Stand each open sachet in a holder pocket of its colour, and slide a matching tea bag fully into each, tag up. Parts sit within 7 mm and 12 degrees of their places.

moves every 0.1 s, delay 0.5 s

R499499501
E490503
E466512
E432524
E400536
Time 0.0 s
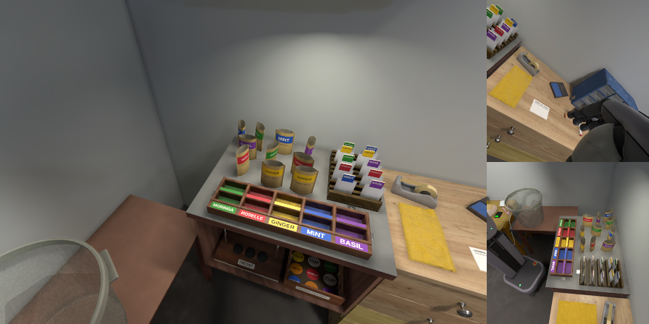C542 R627567260500600500564500577080t513490603i518589604m503590605r489590602e593558178 E540541

E379543
E376545
E390539
E421528
hold
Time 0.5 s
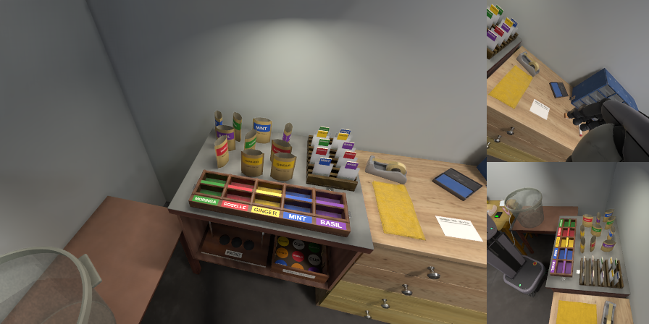C545 R620566281500600500551500586080t513490603i518589604m503590605r489590602e599556195 E530545

hold
hold
hold
hold
hold
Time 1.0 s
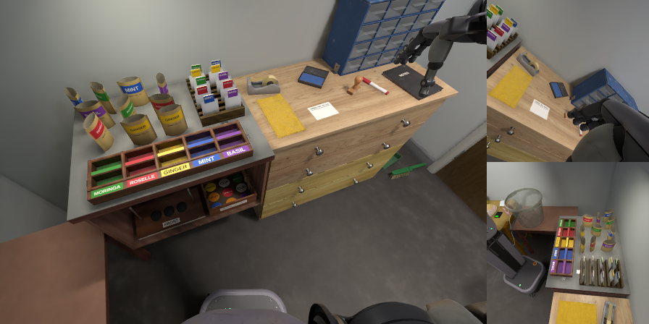C557 R572561340500600500497500600080t513490603i518589604m503590605r489590602e601552256 E498556

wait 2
Ri501500500r500493501
Rm501500500r500468497
Ri502500500m502500500r501447476
Rr502454458
Rr502475461
Rr501494477
hold
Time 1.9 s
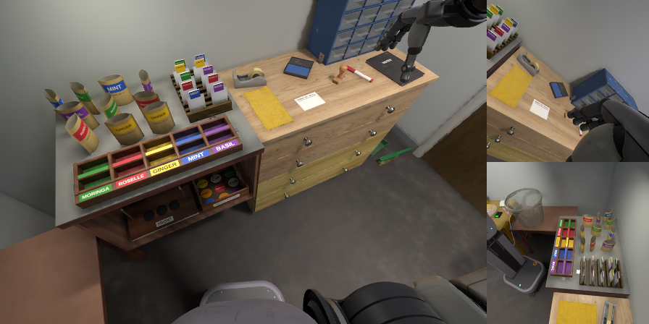C557 R568561343500600500493500600080t513490603i518589604m503590605r489589602e599551261 E496557

Rr500500495
Rr500501496
R497500501501500501500
R494500505502501502500r500500499
R489501509503502504500
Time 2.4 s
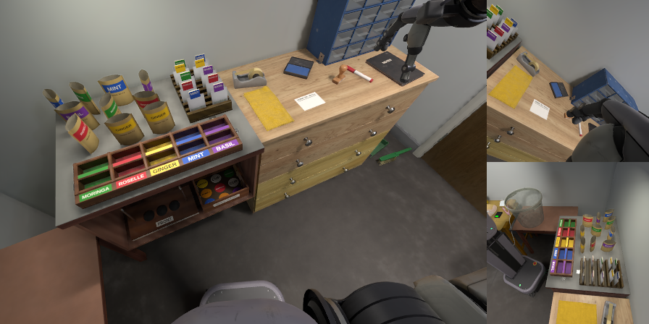C557 R568561343500600500493500600080t513490603i520589604m505590605r492533561e599551260 E496557

R484501514504503506500
R479501518505503508500
R474502523507504510500
R469503526508504513500
R463503528509504516500
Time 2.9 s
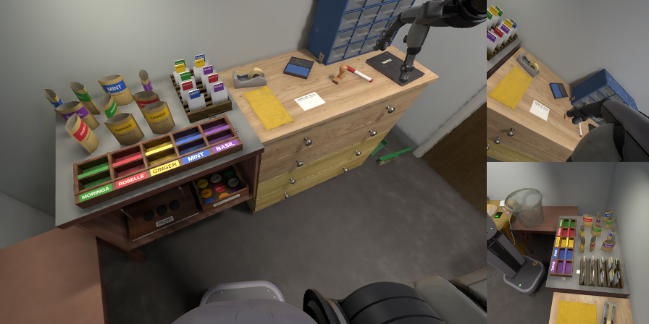C557 R567561344499600501493499600080t513489603i520589604m505590605r492534556e599552261 E496557

R458504530509504519500
R453504530509504522500e490494515
R448505530508503525500e488493517
R443505528507502528500e487494518
R439505526506501531500e486497520
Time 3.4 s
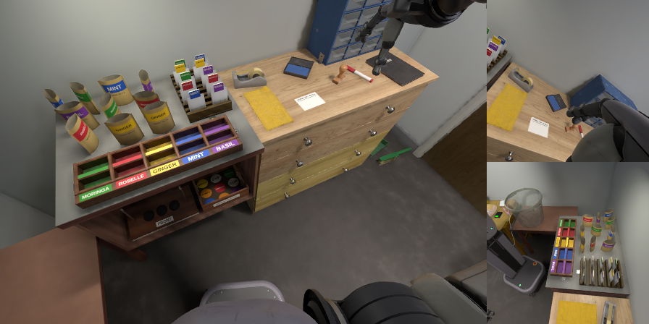C557 R558562352487599509499491600080t513489603i520589604m505590605r492534556e597550264 E496557

R435506522505500534500e485499522
R432503518505498536500e483501524
R433497513508494533500
R438489507513490524500
R444483499517487516500
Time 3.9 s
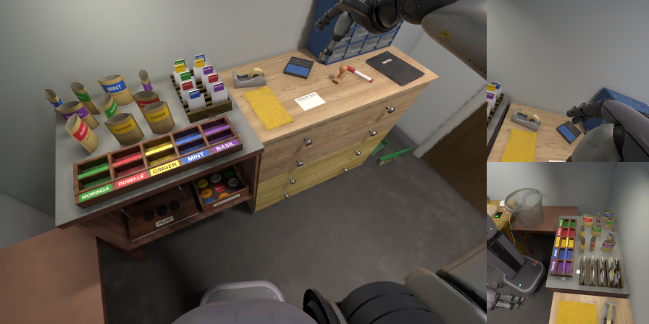C557 R537564366457587522509480598080t513489603i520589604m505590605r492534556e593548271 E496557

R446480491519484510500e487510518
R444480483520481507500e486510518
R441479477523476503500
R439481470525472499500
R440486464526470496500e478510521
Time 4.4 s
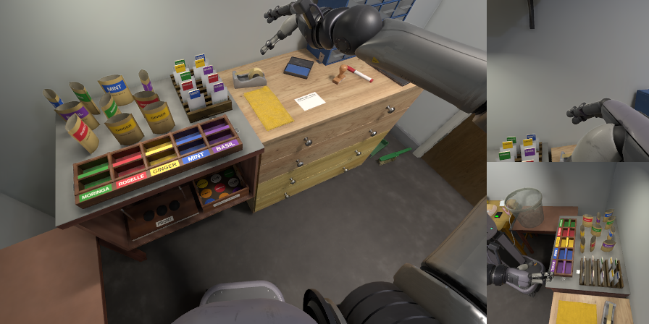C557 R509563374421556526514476596080t513489603i520589604m505590605r492534556e586548281 E496557

R443494459525469494500e478515521
R448503456523469492500e478517520
R453513455521469489500e477517519
R459521456519470486500e477517517
R465529460517473483500e475517517
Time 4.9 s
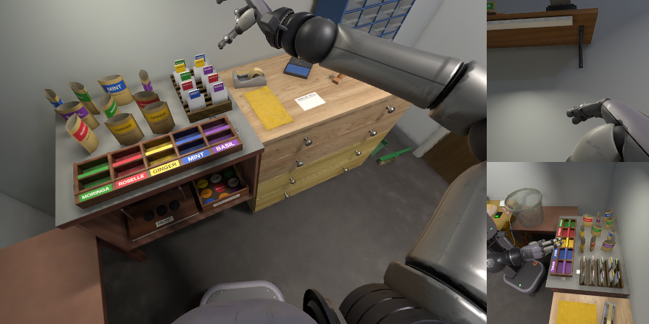C557 R484554367410542514490448585080t513489603i520589604m505590605r492534556e579551289 E496557

R472535465515476480500e477516514
R478539472514479479500e478517512
R484541479513483478500e477518512
R489542486512486477500e478518510
R492541492511490477500e478517509
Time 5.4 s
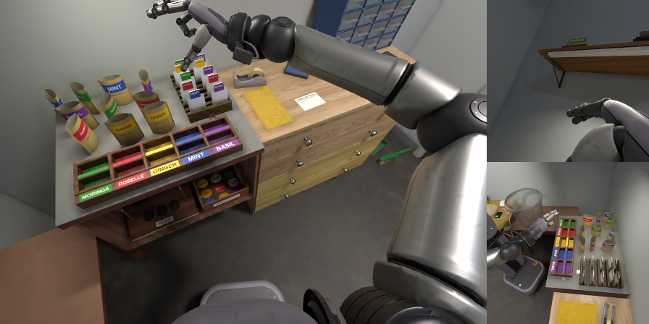C557 R462557348415552489450429549080t513489603i520589604m505590605r492534556e569557297 E496557

R496540498510494477500e479517508
R498537503509497477500
R501534507508500478500e482517506
R503531510508502480500
R504528512507505482500
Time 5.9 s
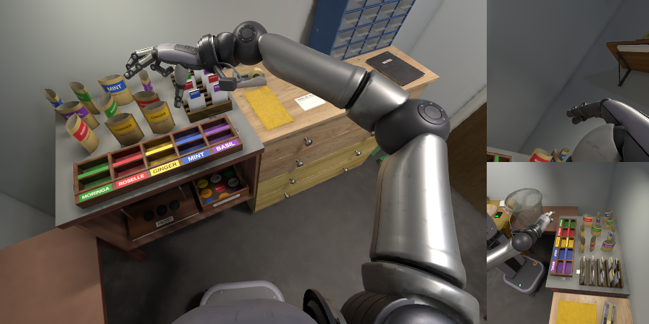C557 R454574336441578479419443516080t513489603i520589604m505590605r492534556e559564303 E496557

R505524514506506483500
R505521513505507485500
R505518511505506487500
R505515511505506489500
R505512510504506490500
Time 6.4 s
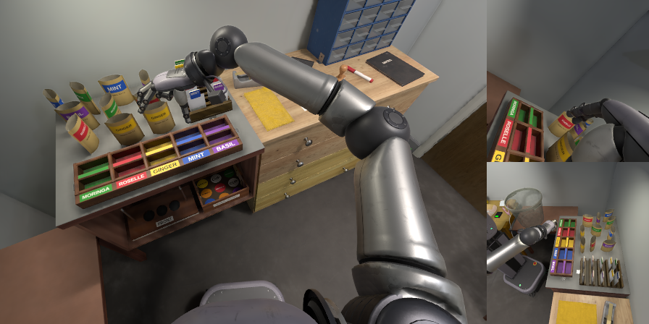C557 R455591338470595487404471506080t513489603i520589604m505590605r492534556e551571306 E496557

R505509508503506492500
R503506505502505494500
R502504503501503496500
R501502501
hold
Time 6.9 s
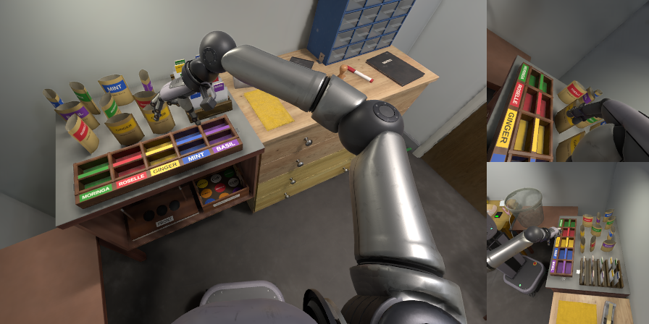C557 R458600344491600497401491513080t513489603i520589604m505590605r492534556e548567306 E496557

hold
hold
hold
hold
R499499499
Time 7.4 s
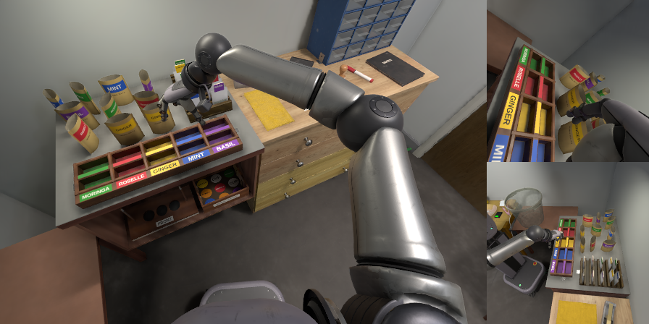C557 R460603347500600500402500519080t513489603i520589604m505590605r492534556e546565306 E496557

hold
R499499498
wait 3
B502501502
B508506510
B519514522
B530523534
R495502504500500499500 B539531545
B545537553
R498500501 B549540558
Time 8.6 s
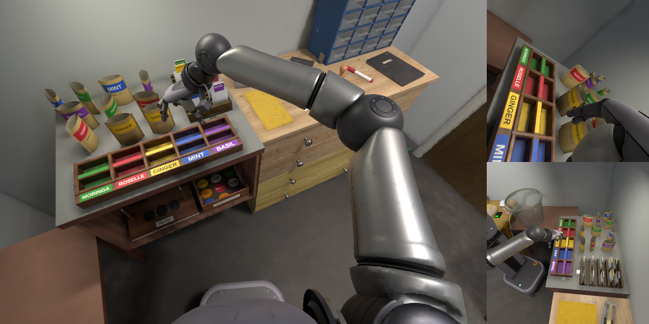C557 R460603347500600500402500519080t513489603i520589604m505590605r492534556e546565306 E496557

B550540559
B547539557
B543535552
B536529544
B528522533
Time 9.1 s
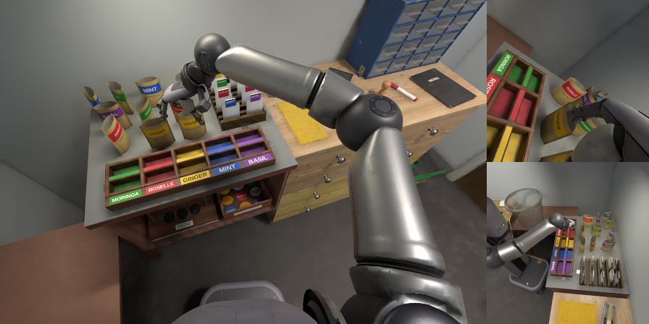C557 R459603347500600500402500519080t513489603i520589604m505590605r492534556e545564306 E496557

B517513520
hold
hold
hold
hold
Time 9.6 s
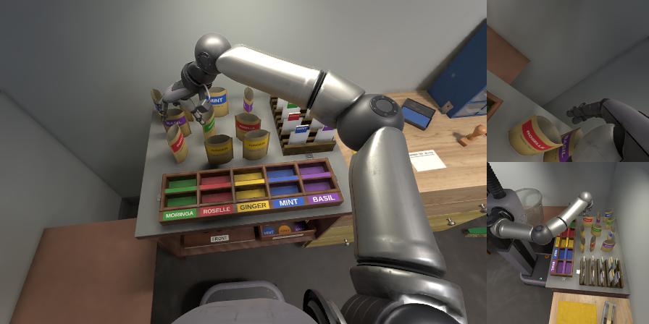C558 R460603346500600500402500519080t513489603i520589604m505590605r492534556e547564305 E496557

hold
hold
hold
hold
R499512498t500505501i500492501m500494500
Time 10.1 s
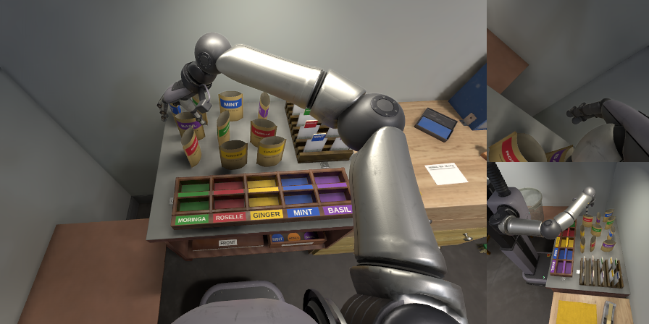C557 R460603347500600500402500519080t513489603i520589604m505590605r492534556e546564307 E496557

R498525499500501500500t500512501i500485501m500488500
R498534499m500488500
R499532498t500513500i500490500m500488500
R499521498t500505500m500495500
Rt500506500m500495500
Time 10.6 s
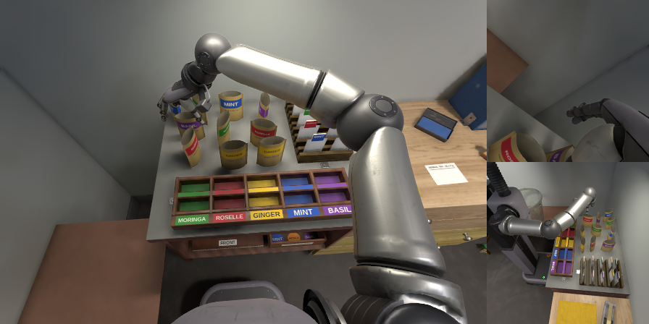C557 R460603347500600500402500519080t513489603i520589604m505590605r492534556e546564306 E496557

R499502499501501500500t500505500i500498500m500498500
Rt500513500i500495500m500495500r500500498
Rt500504500i500498500m500498500r500500499
R500499499t500498500i500501500r500501500
Rr500500501
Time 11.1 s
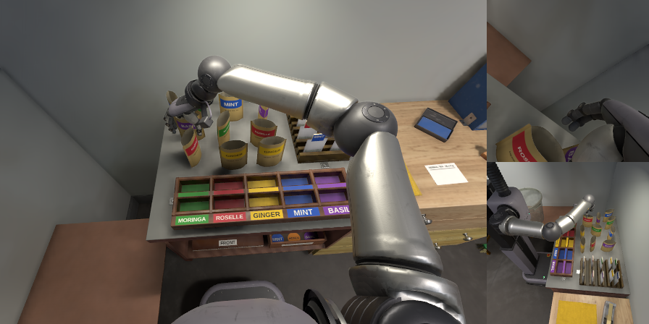C557 R459615346500600500402500520056t513504604i520572605m505574605r492534556e546569306 E496557

hold
hold
R499513499t500504500i500496500m500496500e499511501
R499525499t500505500m500495500
R499524499t500505500i500495500m500495500
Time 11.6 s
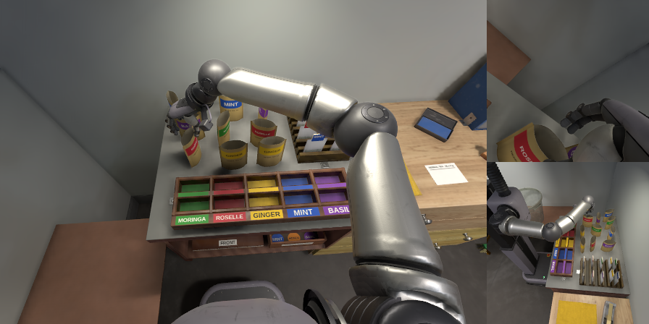C557 R459615346500600500402500521045t513512605i520569606m505571605r492534555e547569306 E496557

R499512500t500505500i500495500m500495500
Rt500504500i500495500m500495500
Rt500504500i500495500m500495500
Rt500504500i500494500m500495500
Rt500504500i500494500m500495500
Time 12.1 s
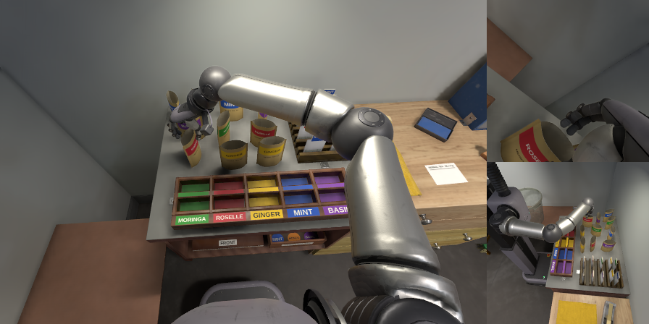C557 R459620346500600500402500521043t513511605i520567606m505567605r492534556e547571307 E496557

Rt500504500i500494500m500495500
R500497499t500501500i500499500m500499500
R500488499t500505499i500498499m500498499r500500499
R500475498500501500500t500506499r500500497
R502460496500507500500t500508499i500496499m500497499
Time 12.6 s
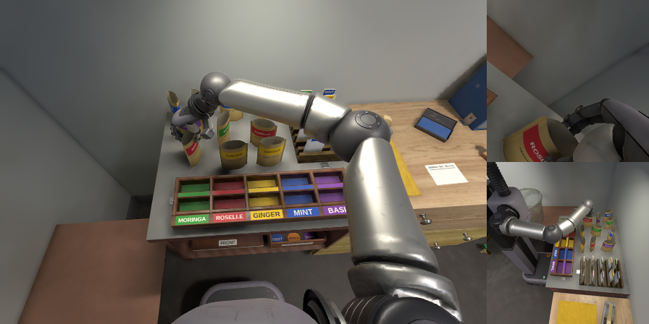C557 R459622347500600500402500521030t513517605i520560606m505560605r492534556e546573307 E496557

R506450492500515501500t500507499e514470496
R512448486501524502500r500500498
R517452482501530502500t501506499
R520458478501534502500
R522463477501535502500r500501499e524463483
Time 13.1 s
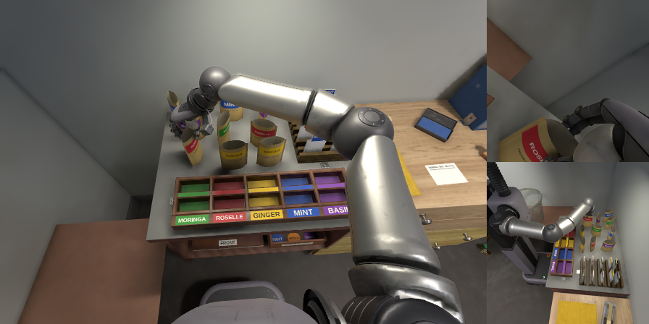C557 R459617346500600500402500522028t513517605i520558605m505559605r492534554e547571306 E496557

R523469475501536503500e521469483
R525475474502536502500e518473483
R527485472502536502500e516476484
R529495470502535502500e512480486
R528510469502535501500e507487491
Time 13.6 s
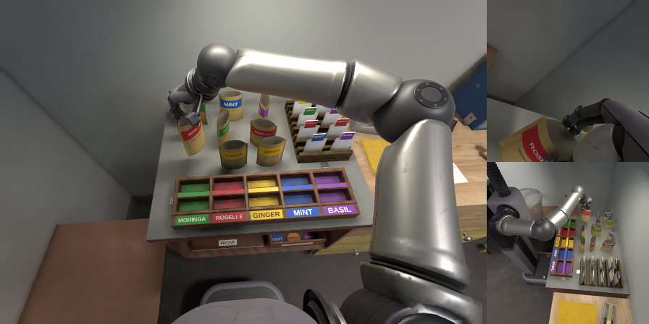C557 R466597340498600502418497557028t513517605i520558605m505558605r492534551e555555303 E496557

R528524470502534501500
R524536474502530501500
R521542478502524500500
R514540484501515500500
R509533490
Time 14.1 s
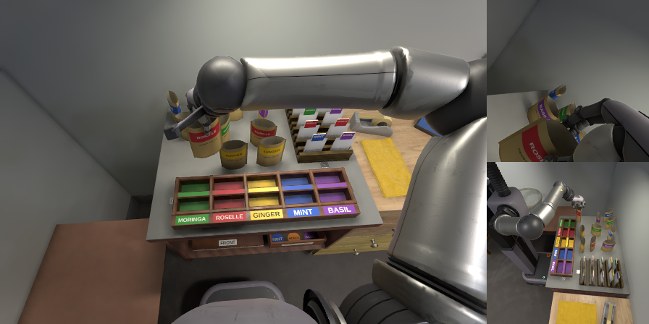C557 R477590329497600507457493590028t513517605i520558605m505558605r492535551e563544296 E496557

R504520495
R501509497
Re501505502
hold
hold
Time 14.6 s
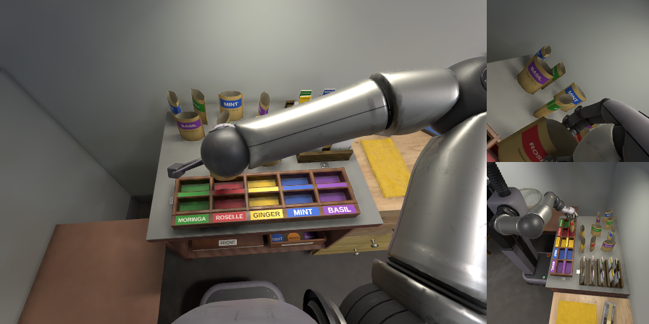C557 R487605320499599510493490599028t513517605i520558605m505558605r492535551e563543296 E496557

hold
R499505500
R498512499
R498522498
R499529497499499500500
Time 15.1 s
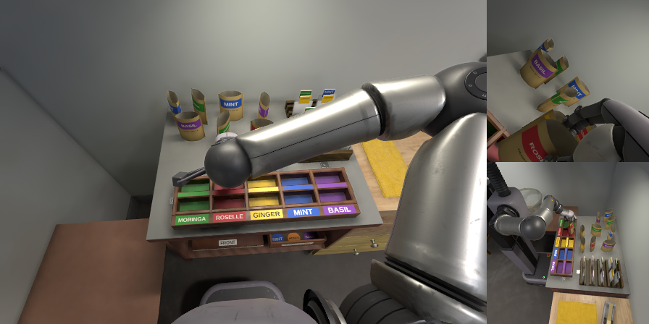C557 R488609319499599510493490599028t513517605i520558605m505558605r492535551e562546297 E496557

R499527498
R499519499
R499509499
R500504499
hold
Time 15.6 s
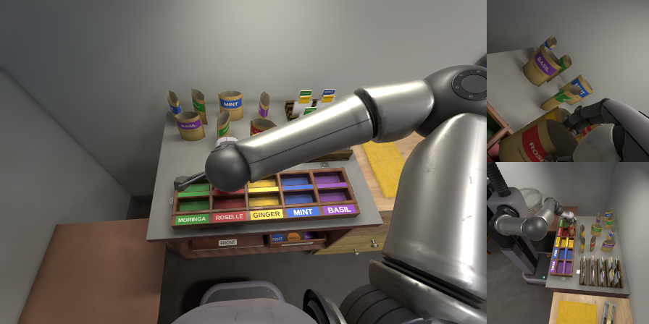C557 R487613318500599510493490599028t513517605i520558605m505558605r492535551e561547298 E496557

hold
hold
Rt501505499
Rt500502500i500499500m500499500
Rt500499500i500501500m500501500
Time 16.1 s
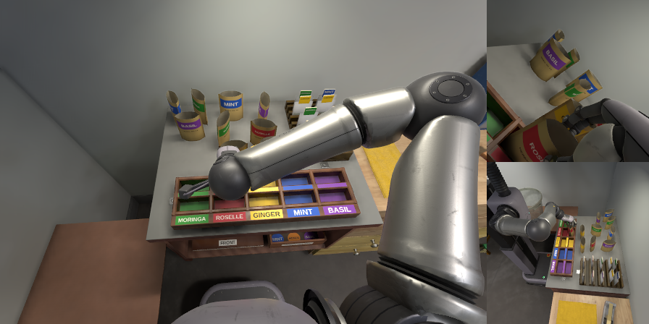C557 R487620318499600509492491599028t513518605i520558605m505558605r492535551e560551300 E496557

Rt500498500i500502500m500502500
Rt500497500i500504500m500504500
Rt500496500i500505500m500505500
Rt500491500i500511500m500511500r500499502
Rt500493500r500499503
Rr500499504
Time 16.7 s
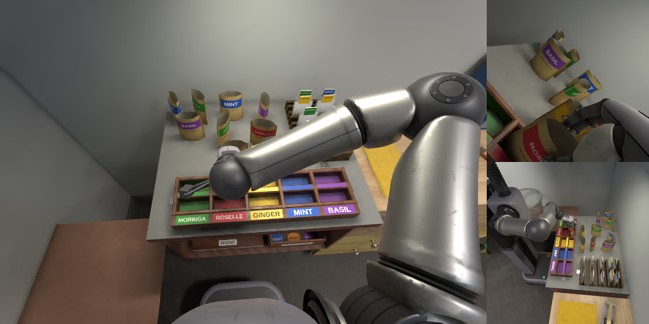C557 R487620318499600509492491599029t513517605i520558606m505559606r492535551e560551300 E496557

hold
R499499500
hold
R499496499
R499487499
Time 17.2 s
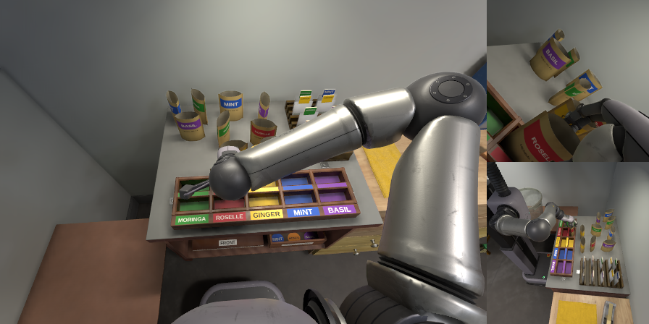C557 R488620318499600509493491599047t513509605i520569606m505569606r492534552e560551300 E496557

R499477502
R499471516500501500500e509490493
R499470534499501502500e512494493
R500479554498501503500e511502496
R500488568497501504500e505508501
R501497575497501505500e500513505
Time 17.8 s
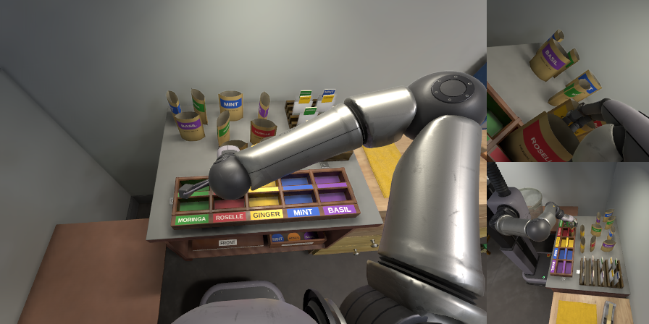C557 R487619318499600509493491599051t513508605i520571606m505571606r492534555e560550300 E496557

R500499577497501506500e493514508
R501500578497501506500e487515510
R500500578497501506500e480517512
R500500578498501506500e473519514
R500501577498501506500e465521515
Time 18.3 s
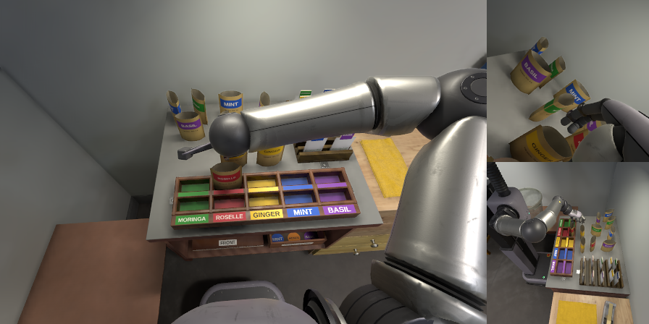C557 R487609334497600507494493600051t513508605i520571606m505571606r492534555e564548298 E496557

R500504570498501505500e460525514
R499509561499501504500
R499517541
R499521523
R499516508
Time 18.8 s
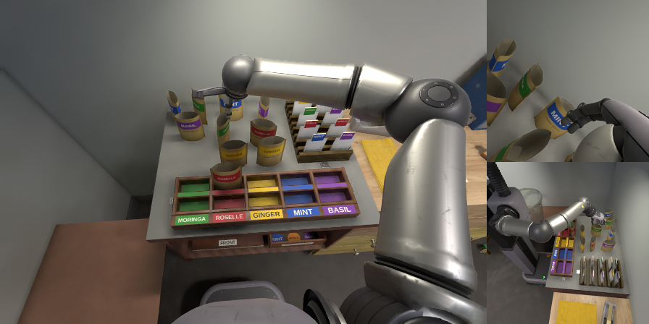C557 R488609367488599501496498600051t513508605i520571606m505571606r492534555e557555302 E496557

hold
hold
hold
R498500499500500500500
hold
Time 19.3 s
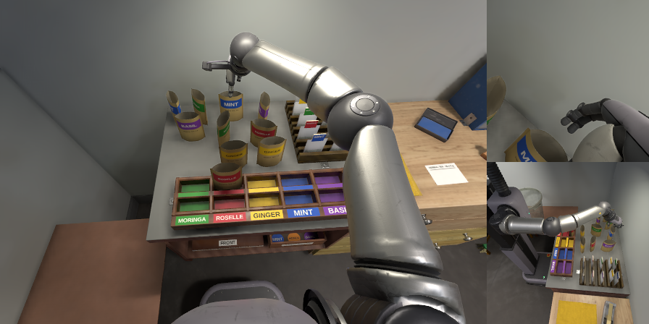C557 R488613390483599499497500600051t513508605i520571606m505571606r492534555e542565306 E496557

R499507498t500505500i499495500m500495500
R499519497
R499524496t500505500m500495500
Rt500505500i500495500m500494500
Ri500495500m500494500
